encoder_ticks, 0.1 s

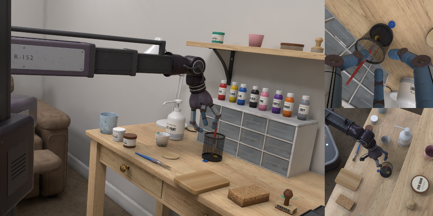R joints 55 116 116 0 -66 -120, 491 -632 897, 23 -33 -91, 44 87 -20, 39, tips 0 -28 146, 24 14 146, -24 14 146. Torso joints 642. Camera -713 -530 1195, 98 6 -20, 8 -99 10
2675,116,116,2049,1295,679,39,0,-28,146,24,14,146,-24,14,146,642

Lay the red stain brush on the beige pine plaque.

2676,125,125,2051,1301,677,40,0,-28,147,24,14,147,-24,14,147,641
